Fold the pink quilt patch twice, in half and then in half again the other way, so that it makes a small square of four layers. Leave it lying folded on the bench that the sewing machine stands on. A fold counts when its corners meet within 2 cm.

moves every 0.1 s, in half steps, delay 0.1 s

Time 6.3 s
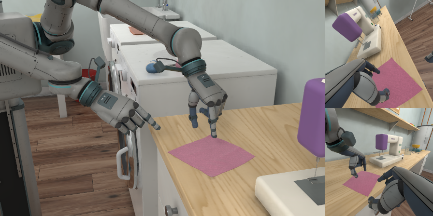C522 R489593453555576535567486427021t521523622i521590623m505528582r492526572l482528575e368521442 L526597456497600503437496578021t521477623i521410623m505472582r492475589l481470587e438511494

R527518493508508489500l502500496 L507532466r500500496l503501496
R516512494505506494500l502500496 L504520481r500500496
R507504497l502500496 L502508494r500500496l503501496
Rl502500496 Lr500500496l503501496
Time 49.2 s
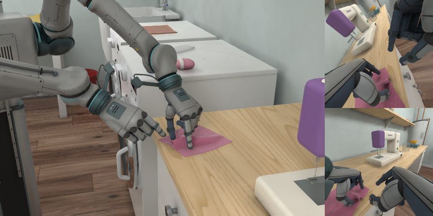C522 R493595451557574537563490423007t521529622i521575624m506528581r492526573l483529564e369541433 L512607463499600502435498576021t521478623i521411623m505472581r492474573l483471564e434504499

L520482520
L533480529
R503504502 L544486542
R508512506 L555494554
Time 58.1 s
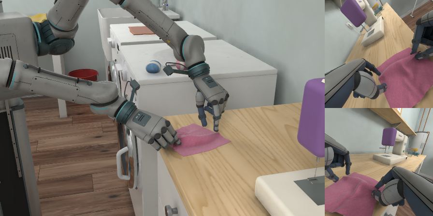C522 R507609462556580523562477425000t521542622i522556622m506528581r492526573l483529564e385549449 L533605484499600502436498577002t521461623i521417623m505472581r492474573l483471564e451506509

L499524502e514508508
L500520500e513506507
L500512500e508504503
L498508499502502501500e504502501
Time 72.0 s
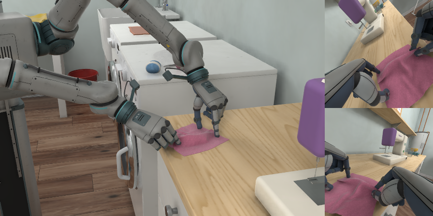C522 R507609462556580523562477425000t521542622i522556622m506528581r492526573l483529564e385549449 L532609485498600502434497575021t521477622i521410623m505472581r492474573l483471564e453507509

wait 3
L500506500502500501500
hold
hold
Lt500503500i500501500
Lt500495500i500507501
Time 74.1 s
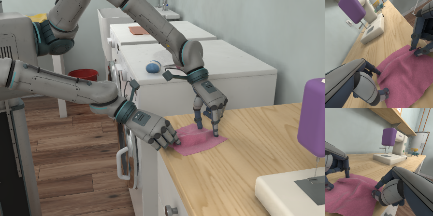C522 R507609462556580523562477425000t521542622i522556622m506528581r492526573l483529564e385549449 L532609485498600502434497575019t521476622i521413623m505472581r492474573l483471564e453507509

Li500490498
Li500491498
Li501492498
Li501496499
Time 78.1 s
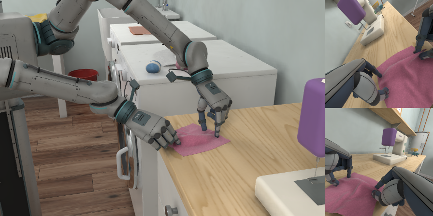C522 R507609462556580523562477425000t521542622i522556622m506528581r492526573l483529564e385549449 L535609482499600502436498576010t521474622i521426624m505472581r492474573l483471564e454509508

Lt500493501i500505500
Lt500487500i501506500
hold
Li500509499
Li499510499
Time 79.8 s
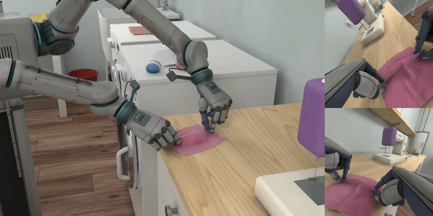C522 R507609462556580523562477425000t521542622i522556621m506528581r492526573l483529564e385549449 L535608482498600502435497576000t522461623i521446621m505472581r492474573l483471564e453509508

L498482499t499500500
L500488500
L500494500
L500498500t500499500
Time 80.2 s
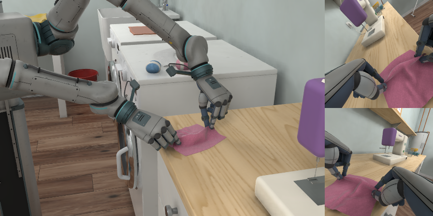C522 R507609462556580523562477425000t521542622i522556621m506528581r492526573l483529564e385549449 L535605482498600502436497576000t521462623i521446621m505472581r492474573l483471564e452508508

hold
hold
R500496500 L500498500498500499500
R500490500 L500496500
R500482500502500501500 L499494502497500498500
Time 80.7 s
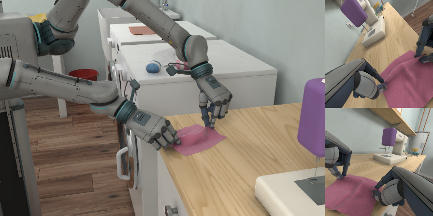C522 R507609462556580523562477425000t521542622i522556621m506528581r492526573l483529564e385549449 L535605482499600502436498576000t521461623i521446621m505472581r492474573l483471564e451507508

R500476500 L499490502494500495500
R500472500 L500486500492500494500
R501470498 L501484498492500494500
R504466495 L502478497490500493500
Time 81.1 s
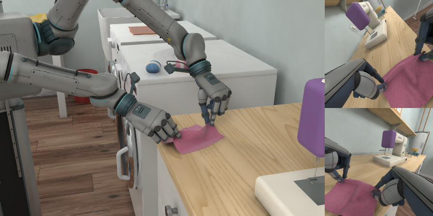C522 R507603462555580523563478425000t521542622i522556621m506528581r492526573l483529564e384546449 L535602482503600497436504576000t521461623i521446621m505472581r492474573l483471564e451505511

R507466493498500499500 L506472495488500489500e502478536
R510464490495500496500 L509468494487500488500
R513464489494500495500 L511466491484500488500
R517466483494500495500 L516468484485502489500
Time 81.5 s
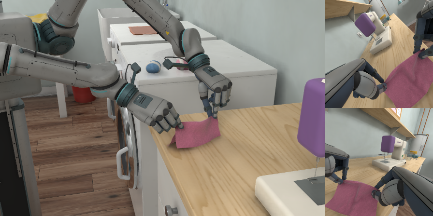C522 R508596460557580521562476426000t521542622i522556621m506528581r492526573l483529564e384542449 L537595480511599488436516575000t521461623i521446621m505472581r492474573l483471564e451501517

R521470478495500494500 L520472480488500489500
R522476476495500494500 L522478476488500489500
R522482476494500495500 L522480476489500492500
R518486481495500496500 L517486483492500494500
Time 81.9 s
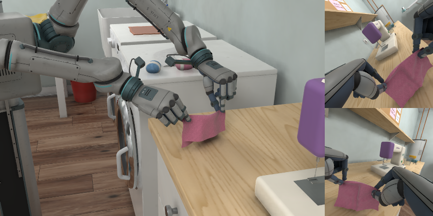C522 R513589456560578518561470427000t521542622i522556621m506528581r492526573l483529564e385542451 L541589475518596478438528573000t521461623i521446621m505472581r492474573l483471564e452500521

R511492488 L513492489494500495500
R506496495498500499500
hold
R500500500
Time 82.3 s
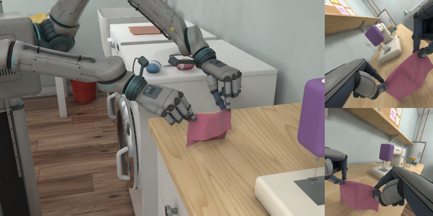C522 R516588453561578516561468428000t521542622i522556621m506528581r492526573l483529564e386543453 L543588473521595475439533572000t521461623i521446621m505472581r492474573l483471564e454500522

hold
hold
hold
hold
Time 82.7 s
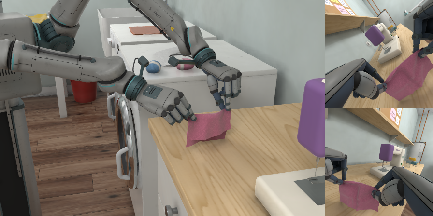C522 R515588453561578516561468427000t521542622i522556621m506528581r492526573l483529564e386543453 L543588473521595475439533572000t521461623i521446621m505472581r492474573l483471564e454500522

hold
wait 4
R499504502 L500504500
R499508502 L499508502
R498516503 L496514502502500501500
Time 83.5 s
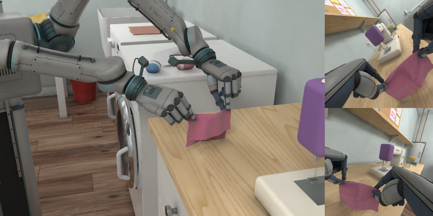C522 R515588453561578516561468427000t521542622i522556621m506528581r492526573l483529564e386543453 L543588473521595475439533572000t521461623i521446621m505472581r492474573l483471564e454501522

R495520506 L495520504503500502500
R494524508e497514493 L495522506503500502500
R495524506498500499500 L494524508503500502500
R494522508 L494522508503500502500
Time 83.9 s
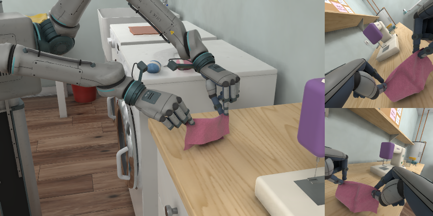C522 R514592454561578516561468427000t521542622i522556621m506528581r492526573l483529564e386545452 L542592474520595477439530573000t521461623i521446621m505472581r492474573l483471564e455502521

R493520510498500499500 L494520508503500502500
R494514508 L495514506
R496510505 L495510504502500501500
R499506502
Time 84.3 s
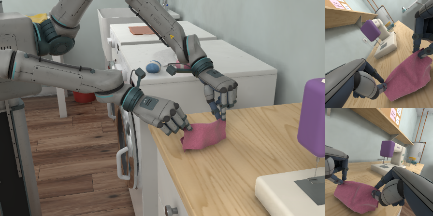C522 R513596456562577515560466428000t521542622i522556621m506528581r492526573l483529564e386546451 L541596476518596478438528573000t521461623i521446621m505472581r492474573l483471564e456503521

hold
hold
hold
hold
R498500503498500499500 L499500502500502500500
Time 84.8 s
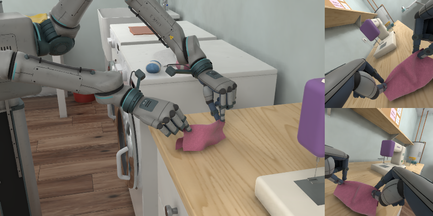C522 R513597457562577515560466428000t521542622i522556621m506528581r492526573l483529564e386547451 L541597476518596479438528573000t521461623i521446621m505472581r492474573l483471564e456503521

R495500506498502499500 L496502505
R490502510497504498500 L494504508500504500500
R488504516497504498500 L493506510500506500500
R487506518497506498500 L492508511
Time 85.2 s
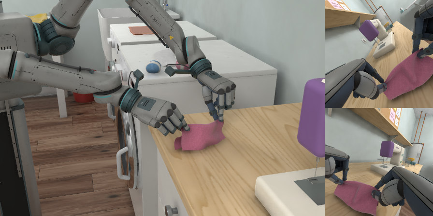C522 R512597458563577513559464427000t521542622i522556621m506528581r492526573l483529564e386546451 L540598477517596479440528575000t521461623i521446621m505472581r492474573l483471564e456502522

R486508519497506498500 L492508511502504501500
R486510519497504498500 L490508510502506501500
R488510516498504499500 L491508509502506501500
R492508511e500506497 L495506506
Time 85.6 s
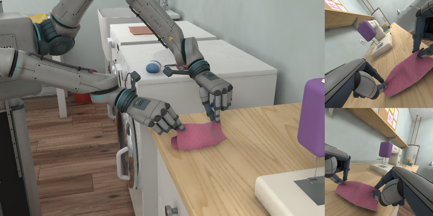C522 R509599462565576509555461426000t521542622i522556621m506528581r492526573l483529564e386544451 L538599480516596479443527578000t521461623i521446621m505472581r492474573l483471564e457502523

R495506506500502500500e499512494 L496504505
hold
hold
hold
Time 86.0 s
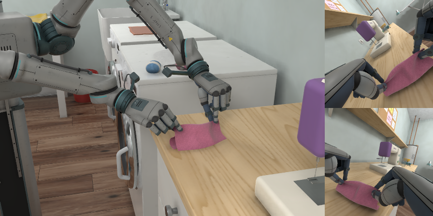C522 R508600463565576508554461425000t521542622i522556621m506528581r492526573l483529564e386546451 L537600481516597479443526578000t521461623i521446621m505472581r492474573l483471564e457502524

hold
hold
R498502503 L499502502502502501500
R494504508500502500500 L498506503
R492508511498504499500 L495510506502504501500
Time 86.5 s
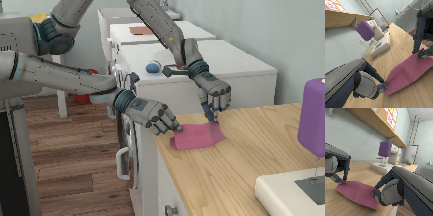C522 R507600464565576508554461425000t521542622i522556621m506528581r492526573l483529564e386546451 L537600481515597480444525579000t521461623i521446621m505472581r492474573l483471564e457502524

R488512516498506499500e500510500 L491512509502506501500
R487514518500506500500e501516498 L491512509502506501500
R487514518500506500500e502512501 L491512509503506502500
R489514515500506500500e503512502 L494512508503506502500
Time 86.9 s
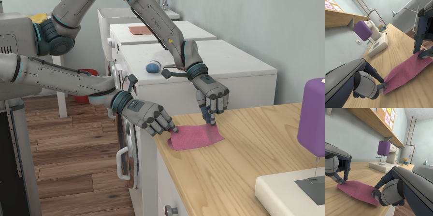C522 R505603467566575505551461423000t521542622i522556621m506528581r492526573l483529564e386547451 L535603482513597480447524581000t521461623i521446621m505472581r492474573l483471564e458503525

R491514516500506500500e502516501 L494512508503504502500
R495510511e500512500 L496510505503504502500
R495508506500502500500e498510499 L498508503
R498502503e500508497 Le502500504
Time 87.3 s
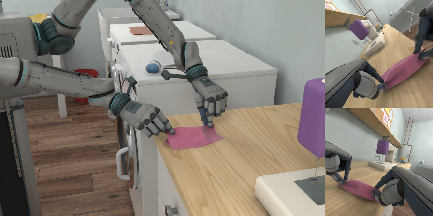C522 R503605470566575502548461422000t521542622i522556621m506528581r492526573l483529564e386550451 L534605484511598482449521584000t521461623i521446621m505472581r492474573l483471564e459504525

hold
R500500500
hold
hold
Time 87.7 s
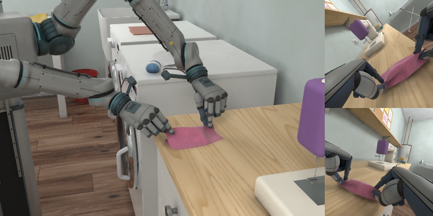C522 R503606470566575502548461421000t521542622i522556621m506528581r492526573l483529564e386551451 L534606484511598482449521584000t521461623i521446621m505472581r492474573l483471564e460504525

R499502502502500501500 L499502502
R498506503503500502500 L496506502
R496510505505500504500 L494510505
R496514505506500502500 L495512506
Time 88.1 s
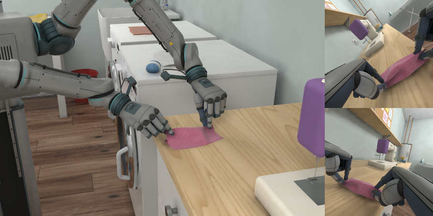C522 R502607470565576503548462421000t521542622i522556621m506528581r492526573l483529564e386551451 L533606484511598482449521584000t521461623i521446621m505472581r492474573l483471564e460504526

R498512503506500502500 L496510505
R497508500 L498506503
R497502500
L500502500
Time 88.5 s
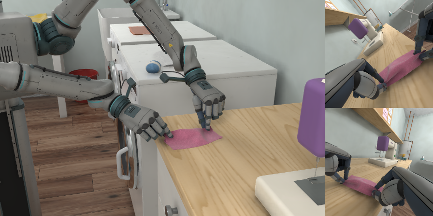C522 R502609471564577506549466420000t521542622i522556621m506528581r492526573l483529564e386553451 L533608485511598482449521583000t521461623i521446621m505472581r492474573l483471564e461504526

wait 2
Li499492502
Li499495501
Li499491502
Li499490502
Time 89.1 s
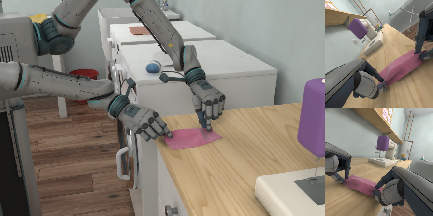C522 R501609471564577506549466420000t521542622i522556621m506528581r492526573l483529564e386552451 L533608485511598482449521584000t521460622i521441622m505472581r492474573l483471564e461504526

Li500489502
Li500490501
Li500491500
Li500491500
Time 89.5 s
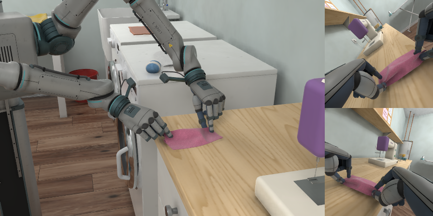C522 R502609471564577506549466420000t521542622i522556621m506528581r492526573l483529564e386552451 L533608485511598482449521584000t521460622i520429624m505472581r492474573l483471564e461504526

Li500491500
Li501491500
Li501491499
Li501492499
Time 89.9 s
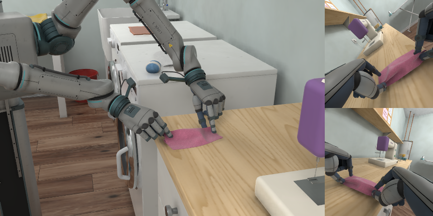C522 R502609471564577506549466420000t521542622i522556621m506528581r492526573l483529564e386552451 L533608485511598482449521584000t521460622i521418624m505472581r492474573l483471564e461504526

Ri499506501
hold
Ri499509501
Ri499509501
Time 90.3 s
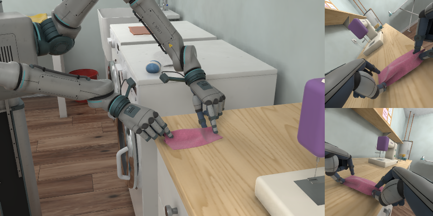C522 R502609471564577506549466420000t521543622i521560622m506529581r492526573l483529564e386552451 L533608485511598482449521584004t521460622i521411623m505472581r492474573l483471564e461504526

Ri500509501
Ri500509501
Ri500509500
Ri500509500
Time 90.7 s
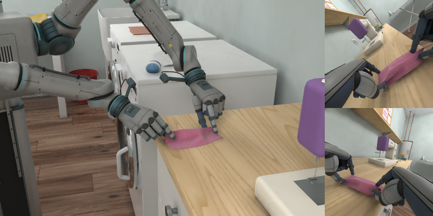C522 R501609471564577506549466420000t521544622i521571624m506529581r492526573l483529564e386552451 L533608485511598482449521584004t521460622i521411623m505472581r492474573l483471564e461504526

Ri500509500
Ri500509499
Ri500509499
Ri500508499
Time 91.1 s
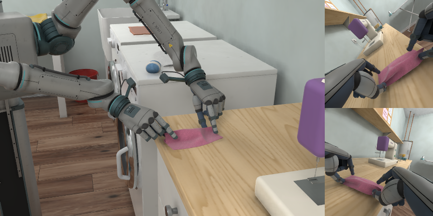C522 R502609471564577506549466420000t521544622i521582624m506529581r492526573l483529564e386552451 L533608485511598482449521584004t521460622i521411623m505472581r492474573l483471564e461504526

hold
L500500500
R500492500 L500494500
R499482502 L499488502
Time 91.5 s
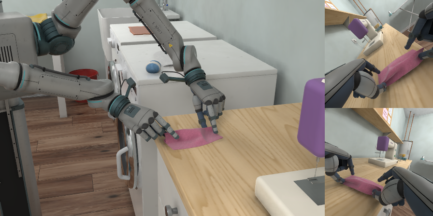C522 R502609471564577506549466420000t521544622i521590623m506529581r492526573l483529564e386552451 L533608485511598482449521584004t521460622i521411623m505472581r492474573l483471564e461504526

R493466503500500503500 L498478503500502500500
R482454504499498504500 L497468500500506500500
R459446505499496509500 L495470496503516500500
R438444504498496516500 L491476491503528500500
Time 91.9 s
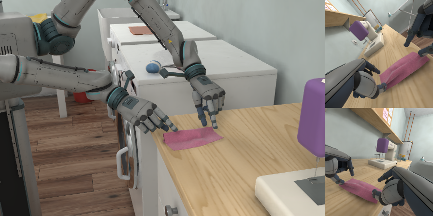C522 R500602472563578506549466420000t521544622i521590623m506529581r492526573l483529564e385547449 L532604486511598482451521585005t521461623i521411623m505472581r492474573l483471564e458502526

R417446502498494520500 L491482486503542500500
R404448503498492523500e439432461 L490488483506552499500
R397456500495494524500e434438465 L490492480506558499500
R393464495492496524500e432442471 L489494477506560499500
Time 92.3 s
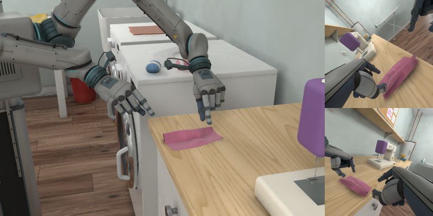C522 R482590472552585507557472423000t521544622i521590623m506529581r492526573l483529564e374532441 L530600483506598483478518596005t521461623i521411623m505472581r492474573l483471564e460504527

R390472492491496523500 L488494479506560499500
R389478489490498520500 L490492480506558499500
R392478489490498520500 L490492480506558499500e519540470
R400480492490498520500 L489492477507560497500e515548449
